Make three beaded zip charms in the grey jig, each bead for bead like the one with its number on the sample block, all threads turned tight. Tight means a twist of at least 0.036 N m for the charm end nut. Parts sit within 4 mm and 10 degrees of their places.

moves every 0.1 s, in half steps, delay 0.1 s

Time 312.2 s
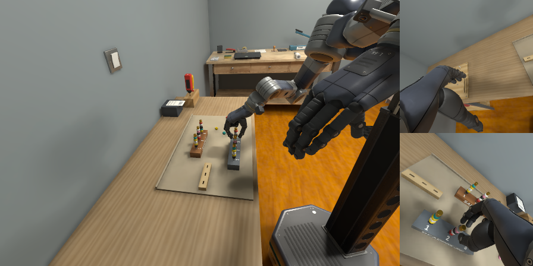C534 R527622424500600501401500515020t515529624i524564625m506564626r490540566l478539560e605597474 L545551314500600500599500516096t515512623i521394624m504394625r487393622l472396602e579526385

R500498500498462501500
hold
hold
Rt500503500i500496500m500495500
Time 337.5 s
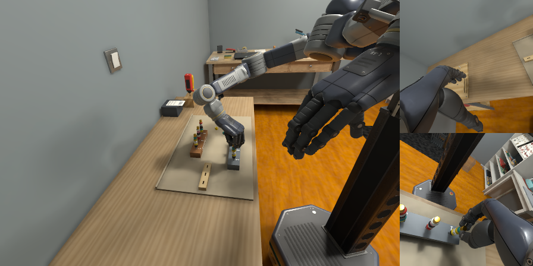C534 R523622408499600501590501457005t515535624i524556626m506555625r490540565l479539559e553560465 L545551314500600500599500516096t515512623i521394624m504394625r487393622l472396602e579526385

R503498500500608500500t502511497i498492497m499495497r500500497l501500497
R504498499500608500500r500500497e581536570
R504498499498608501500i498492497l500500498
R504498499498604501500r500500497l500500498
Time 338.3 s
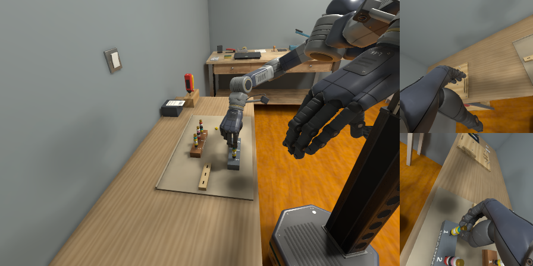C534 R524622408500600501448501415003t514537624i524555626m506555624r491540558l479540553e584573490 L545551315500600500599500516096t515512623i521394624m504394625r487393622l472396602e579526385

R502500496500598500500t503511496r499501499l500501499
R500498497501604502500
R502498499501608502500
R502500499501610502500m500497499r500501499l500501499e482554404
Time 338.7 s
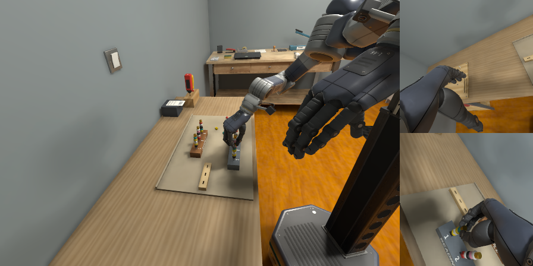C534 R524622407499600500404499474003t514537624i524555626m506555624r490541557l479541552e592588480 L545551315500600500599500516096t515512623i521394624m504394625r487393622l472396602e579526385

R502502499502610499500
R502502499502608499500e443512408
R504502499503598498500
R504500499503582498500t502507498i499495498m500498499r500501500
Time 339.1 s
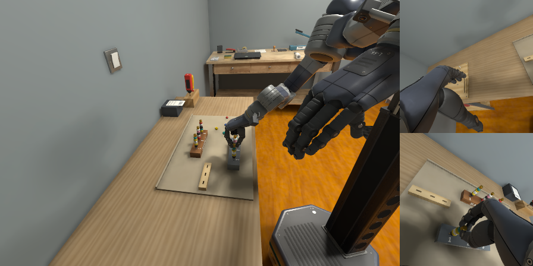C534 R523622407499600499415499552003t514537624i524555626m506555625r490542556l478542551e586596460 L545551314500600500599500516096t515512623i521394624m504394625r487393622l472396602e579526385

R503500498502550499500t500502500i500499500m500499500r500501500
R503500498502522499500t500499500i500501500m500501500r500499500
R503500500502508499500t500498500i500502500m500503500r500499500
R503500500500502500500t500497500i500503500m500504500
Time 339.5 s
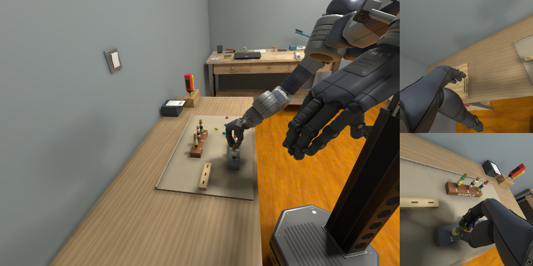C534 R523622407499600500436499577005t514536625i524556626m506556625r490542556l478542551e579595450 L545551314500600500599500516096t515512623i521394624m504394625r487393622l472396602e579526385

Rt501495500i500506500m500505500r500500501l500499501
Rt501496500m500504500r500500503l500498504
Rt501498500r500499503l500499503
Ri499501499r500499507l501499505
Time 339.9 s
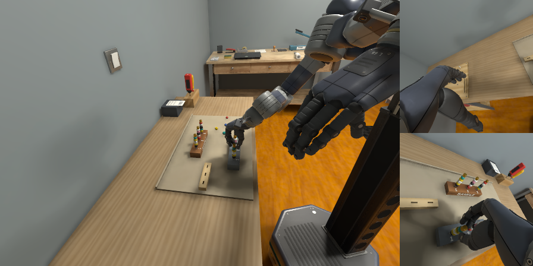C534 R523622407499600500437499577016t514531624i524562626m506561625r490541558l478540553e579595450 L545551314500600500599500516096t515512623i521394624m504394625r487393622l472396602e579526385

R503498500500490500500m501501500r500499505l500500503
R503498500500476500500r500500504l500500503e506500523
R502498503500450500500r500500502l500500502
R502498503502420499500r500500502e544506564
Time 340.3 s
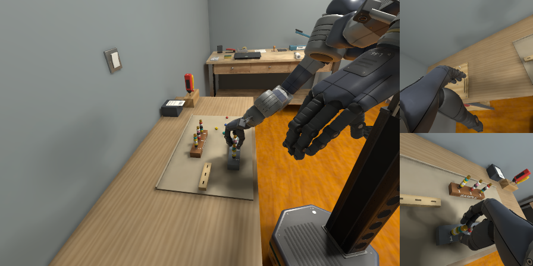C534 R523622407500600500426500568017t515531624i523563625m507562625r490540564l478540557e580595452 L545551314500600500599500516096t515512623i521394624m504394625r487393622l472396602e579526385

R504498502500402500500
R503498500499398498500l500499501e553490580
R503498500500398500500e533470587
R501498502500396500500
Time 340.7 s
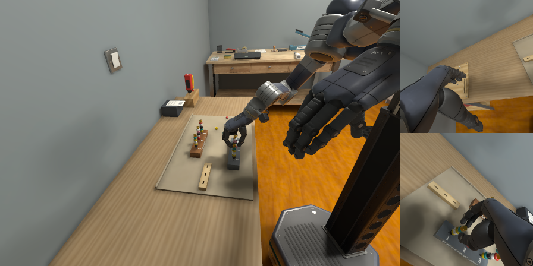C534 R524622408501600501400500501017t515531624i523563625m507563625r490540566l478539559e591595467 L545551314500600500599500516096t515512623i521394624m504394625r487393622l472396602e579526385

R501498502499398498500l501500501
R501500502499400498500
R501498502497402500500
R498496501497406500500
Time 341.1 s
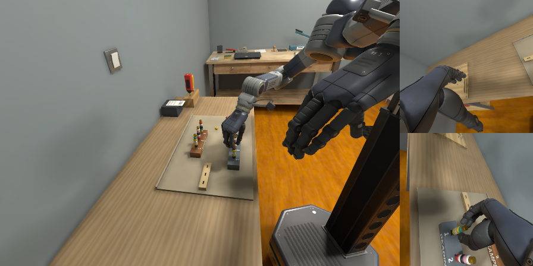C534 R524622408501600502422502437017t515531624i523563625m507563625r490540566l479539560e590583485 L545551314500600500599500516096t515512623i521394624m504394625r487393622l472396602e579526385

R497496500500408500500
R496496498500404500500
R498496497497400500500
R499496496497398500500
